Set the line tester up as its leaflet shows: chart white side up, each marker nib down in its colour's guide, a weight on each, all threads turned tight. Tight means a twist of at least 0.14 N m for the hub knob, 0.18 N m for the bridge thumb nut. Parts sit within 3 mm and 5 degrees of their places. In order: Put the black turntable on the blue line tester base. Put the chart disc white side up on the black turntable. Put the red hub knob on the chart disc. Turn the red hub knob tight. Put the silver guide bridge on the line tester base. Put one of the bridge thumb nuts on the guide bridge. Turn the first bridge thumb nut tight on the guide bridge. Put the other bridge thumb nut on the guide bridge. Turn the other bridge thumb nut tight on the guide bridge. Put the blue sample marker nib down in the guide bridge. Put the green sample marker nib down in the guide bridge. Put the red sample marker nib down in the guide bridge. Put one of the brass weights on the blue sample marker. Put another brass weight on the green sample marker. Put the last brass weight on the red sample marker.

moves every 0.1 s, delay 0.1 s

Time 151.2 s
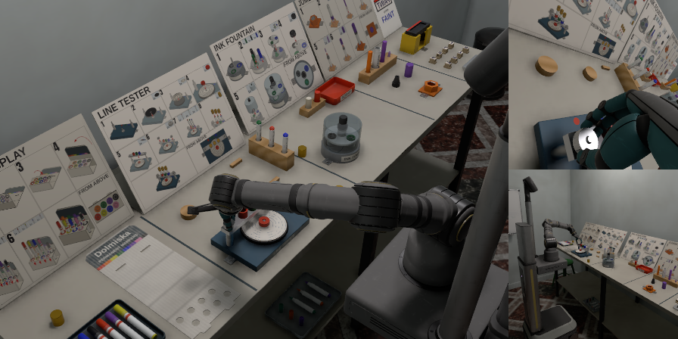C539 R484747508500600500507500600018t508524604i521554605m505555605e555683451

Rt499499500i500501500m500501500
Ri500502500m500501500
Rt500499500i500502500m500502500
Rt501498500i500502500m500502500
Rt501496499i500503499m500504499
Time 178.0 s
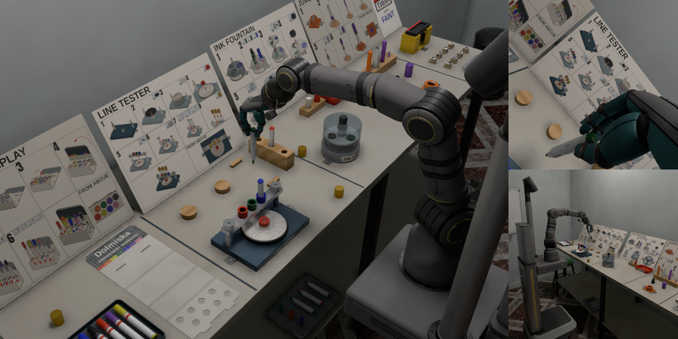C539 R499707542501600502419499558010t513528605i520550605m506551606e585654482

R498530462499491499500
R499530477499493499500
R500523489500495500500
R500514496500497500500
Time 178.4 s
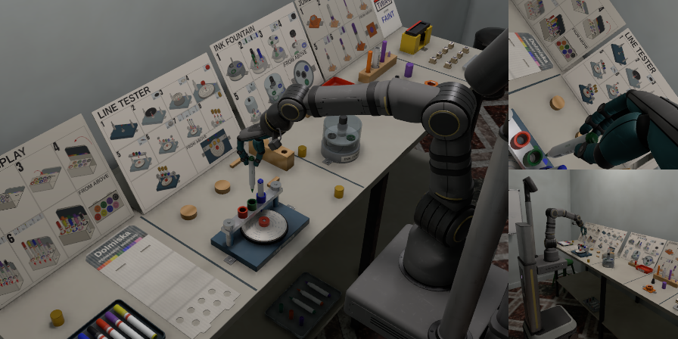C539 R498716527502600502412501548010t513528605i520550605m506551606e591652484

R500506500
R500502501
hold
hold
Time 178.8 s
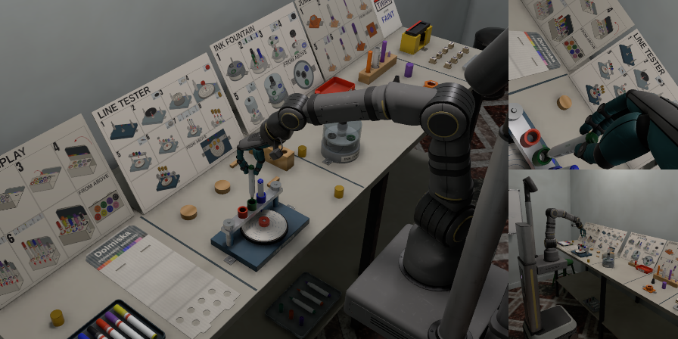C539 R498720525502600503411500546010t513528605i520550605m506551606e591652483

R500507501
R500514501501500500500
R500518501
R500517500
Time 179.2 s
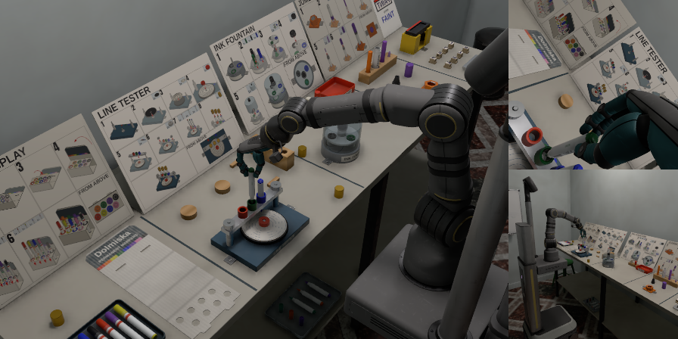C539 R498723525502600503411500546010t513528605i520550605m506551606e590653482

R500513500
R500509501
R500507501
R500506501
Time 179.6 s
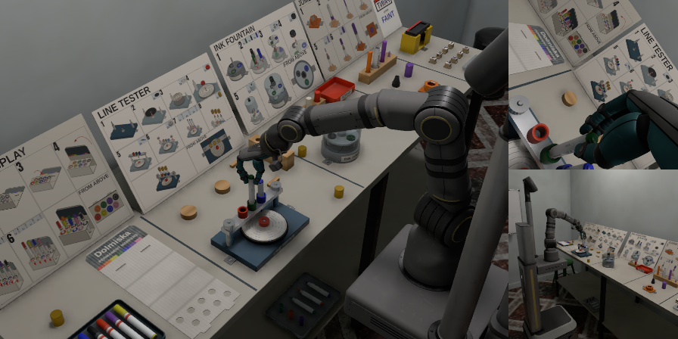C539 R498728525502600504411500546010t513528605i520550605m506551606e588653481

hold
hold
hold
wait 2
R500501501
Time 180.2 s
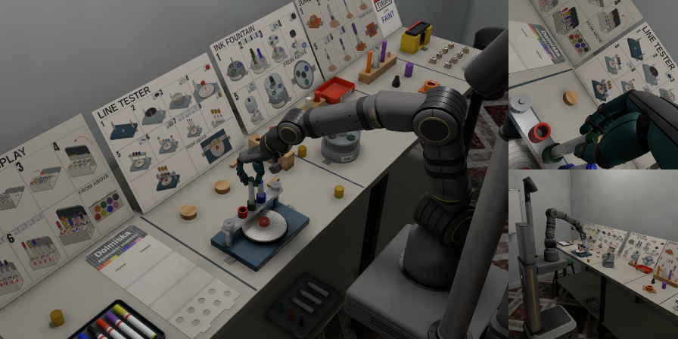C539 R498729525502600503411500546010t513528605i520550605m506551606e587653481

R500506501
R501512501
R501516501
R500516501
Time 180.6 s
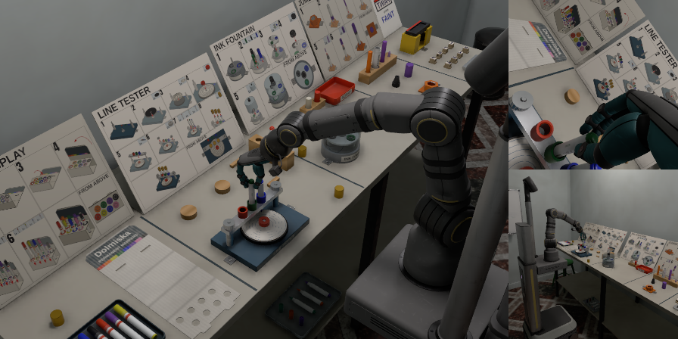C539 R498732525502600503411500546010t513528605i520550605m506551606e586654481

R500513500
R500510501t501503499
Rt500501500m500499500
Rt500499500i500501500m500501500
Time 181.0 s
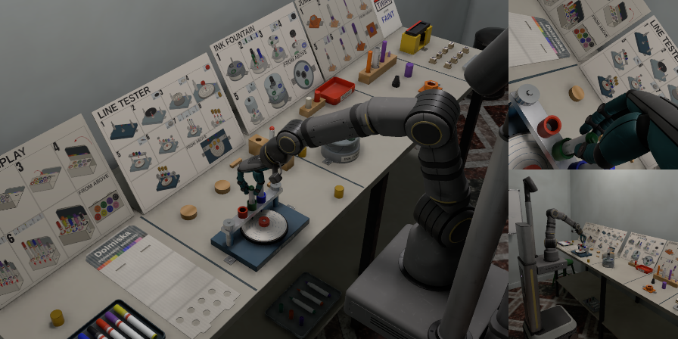C539 R498736525502600503411500546010t513528605i520550605m506550606e583654480

Ri500502500m500502500
Rt500498500i500503500m500502500
Rt500497500i500503500m500503500
Rt500494500i500506500m500506500
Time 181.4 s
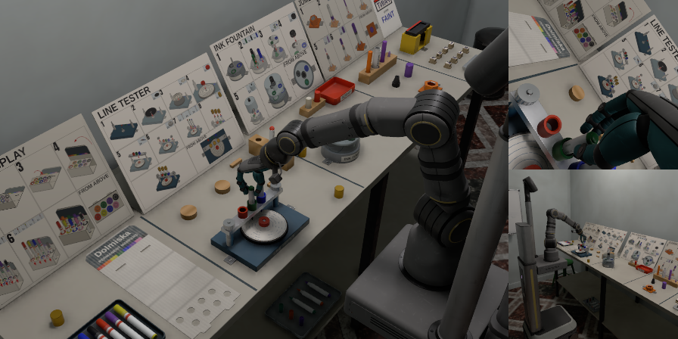C539 R498736525502600503411500546014t513526605i520552605m506552606e583654480

hold
Ri500504500
hold
hold
Rt499500500
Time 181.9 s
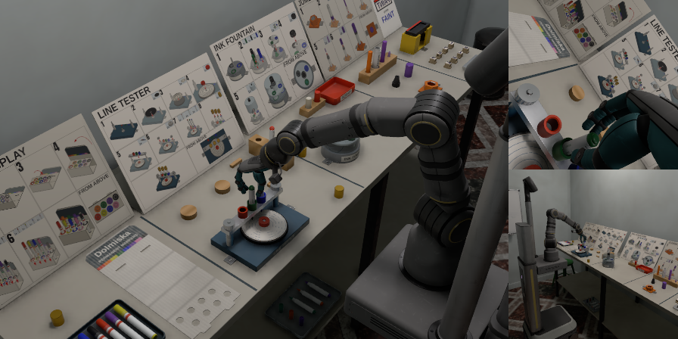C539 R498736525502600503411500546025t513520605i520558605m506558606e583654480

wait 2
R500489500
R501479502t500499500i500502500m500501500
R503474513t500496500i500504500m500504500
R506478527
R508484543499501500500
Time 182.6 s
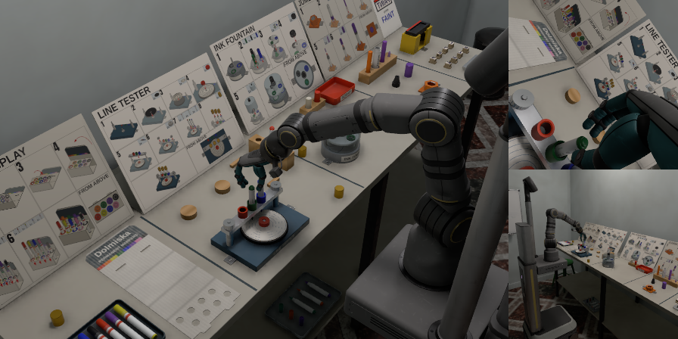C539 R498731526502600504411500546027t512520605i520559605m506559606e586654481

R510490553
R512494558e478507511
R512497560499500501500
R512498560
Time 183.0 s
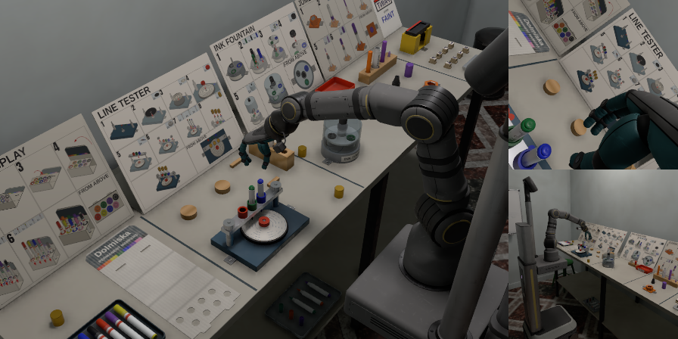C539 R501726543502600502412501547032t512517605i520561605m506562606e582655484

R512500561499501501500
R512501561
R512503561
R513504560500501501500
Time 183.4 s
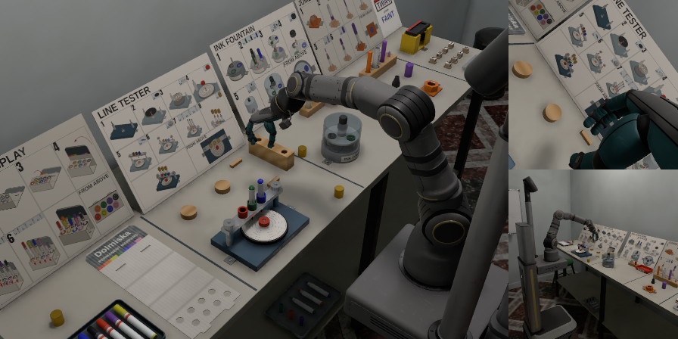C539 R505726564501600501412501547032t512517605i520561605m506562606e573659492

R513505560
R513507560500501501500
R512509558500501501500
R510511549
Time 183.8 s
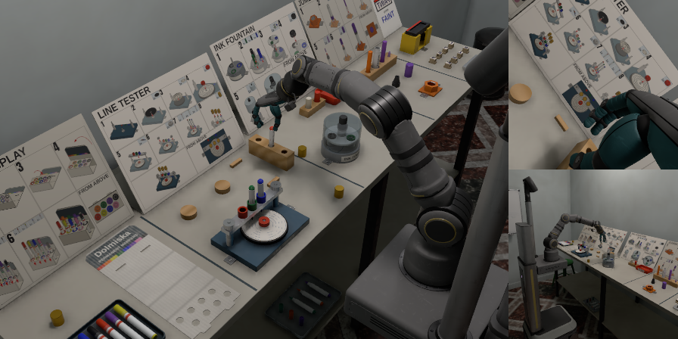C539 R509728586501600500412501548032t512517605i520561605m506562606e566667506

R508512538500501501500
R505510523
R503507512
R501503504
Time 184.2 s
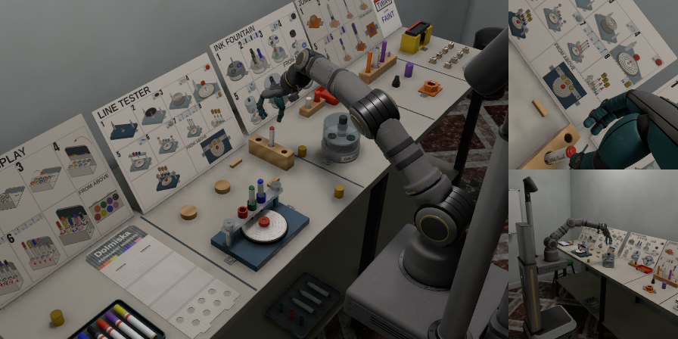C539 R512732601500600500413500549032t512517605i520561605m506562606e565677518

R500501501500500500500
hold
hold
hold
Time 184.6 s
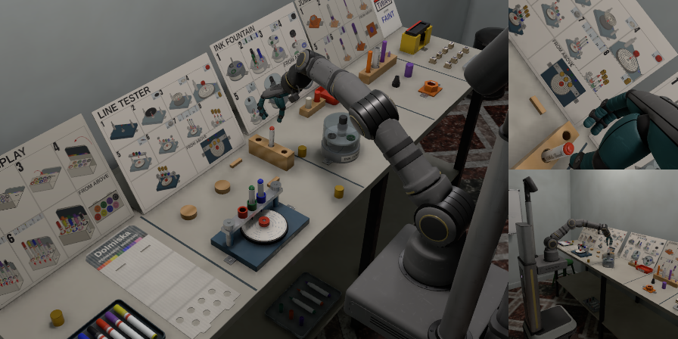C539 R512733602500600500413500549032t512517605i520561605m506562606e565678519

R500512500e496504499
R501524501t500504500i500497500m500496500e494506501
R501530501t501506499i500498500m499497499
R501526501t501506499i500498500
R500518500t500502500m500498500
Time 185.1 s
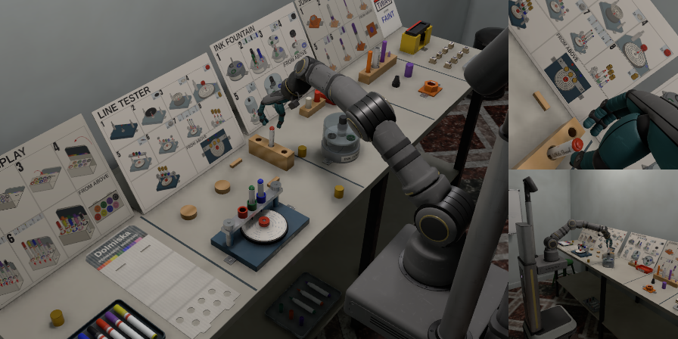C539 R512739602500600500413500549028t512519605i520560605m506560606e563679519

R501511500t500502500i500498500m500498500
R500505500t500499500m500499500
Rt500499500
hold
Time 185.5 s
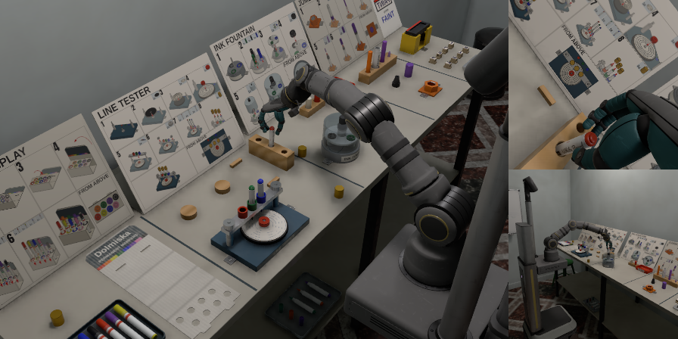C539 R513744602500600500413500549023t513522604i520558605m505558605e563680520

Rt500502500i500497500m500497500
Rt500504500i500495500m500495500
Ri500495500
Rt500504500i500494500m500495500
Rt500504500i500494500m500495500
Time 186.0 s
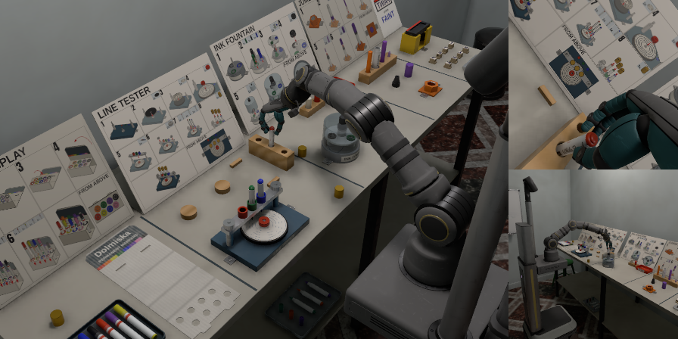C539 R512744602500600500413500549017t513524604i520554605m505554605e563680520

Rt500504500i500494500m500495500
Rt500504500i500494500m500495500
Rt500502499i499498499m500499499
Rt500504499
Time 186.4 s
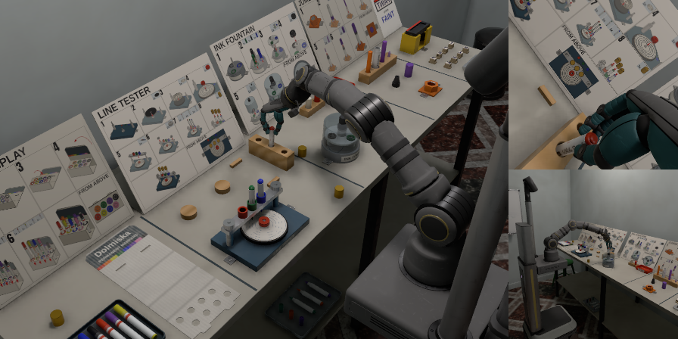C539 R512744602500600500413500549010t513526605i521548606m505549606e563680520

Rt500504499
hold
hold
R501494500
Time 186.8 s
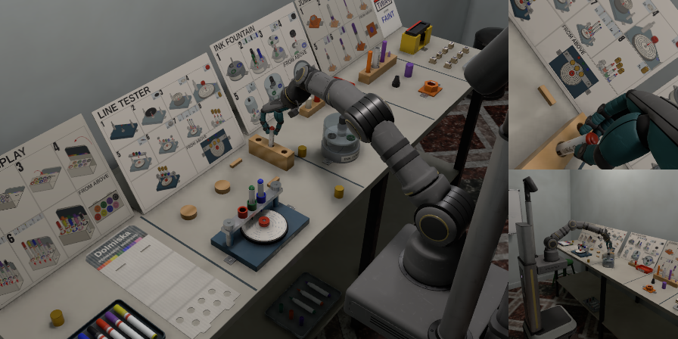C539 R512744602500600500413500549010t513527605i520549605m505550605e563680520

R501487500
R501477501
R500471500
R499465494500501500500
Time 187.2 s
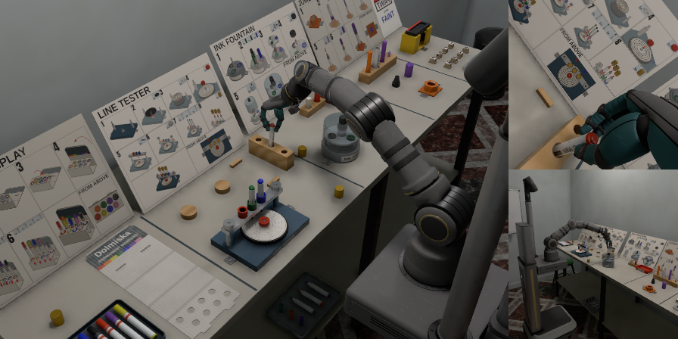C539 R513741602500600500413500549010t513527605i520549605m505550605e563679519

R497461486
R493458473500502500500
R491457463500503500500
R488459453500503500500
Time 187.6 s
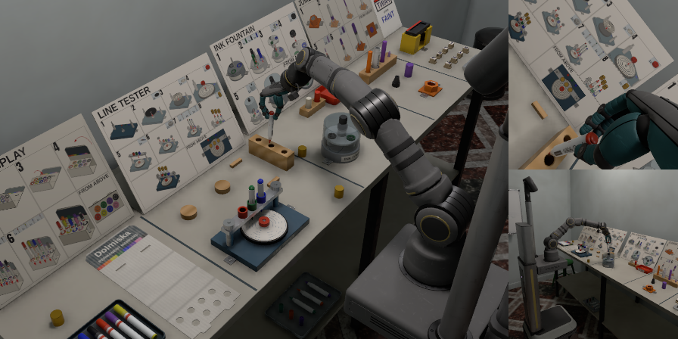C539 R512728597500600500413500550010t513527605i520549605m505550605e565674515

R488462449500503499500
R487466446500503499500e511476456
R486469444500503499500
R485473443500503499500
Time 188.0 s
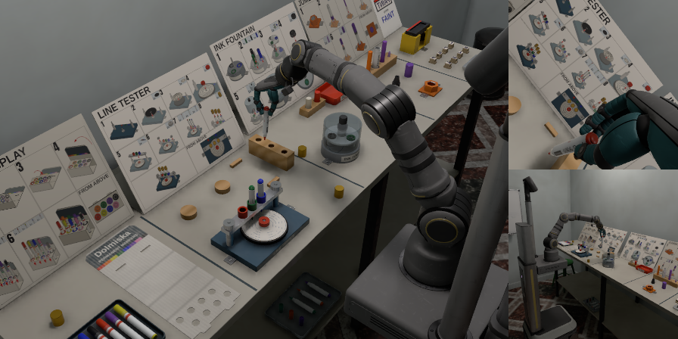C539 R507714580500600501415500553010t513527605i520549605m505550605e569663500

R485476442500503499500
R485479441500503499500
R485482440500503499500
R485487439
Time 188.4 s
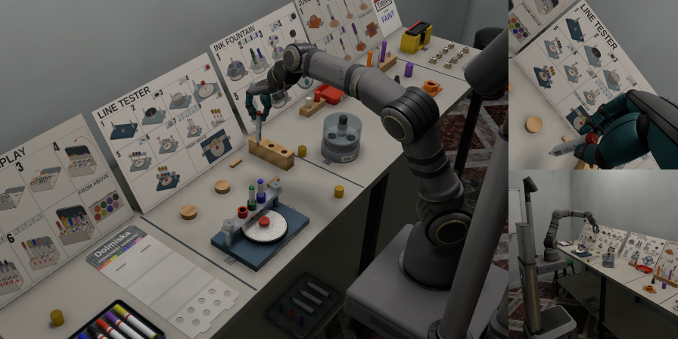C539 R502705559501600501418500557010t513527605i520549605m505550605e576657487

R484492439500503499500
R484501439
R485510440500503499500
R487525447500503500500e508498490
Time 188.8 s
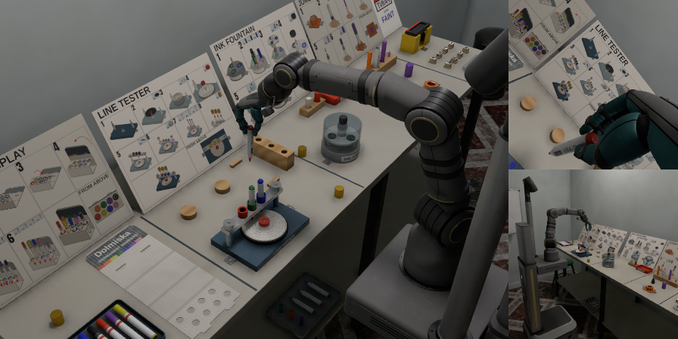C539 R497702537502600502420500559010t513527605i520549605m505550605e585654481

R489536456500503500500
R493541471
R496537484500502499500
R499526494
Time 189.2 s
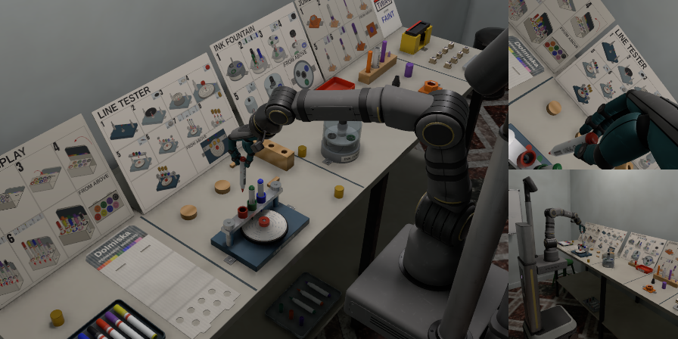C539 R493713520502600502422500562010t513527605i520549605m505550605e587653477

R500515498
R500507500
hold
hold
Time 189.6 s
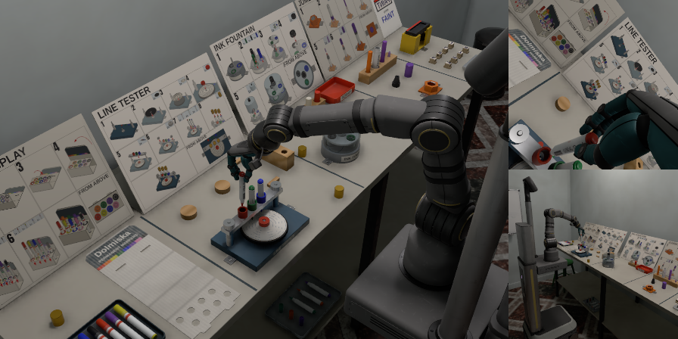C539 R493720518503600502422501563010t513527605i520549605m505550605e584654475

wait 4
R501500502
hold
hold
hold
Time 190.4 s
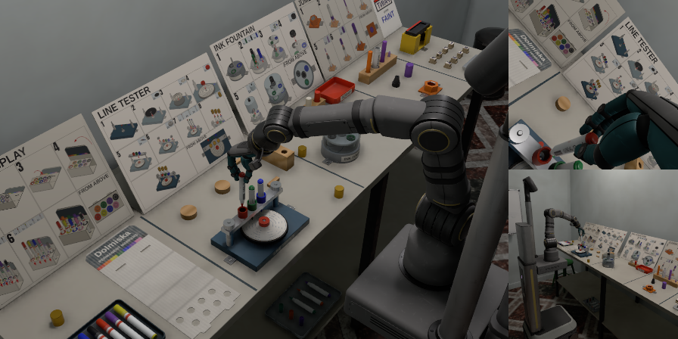C539 R493720519503600502422501563010t513527605i520549605m505550605e584654475

hold
R499507501497501499500
R499514501495501498500
R499518501
R500516501
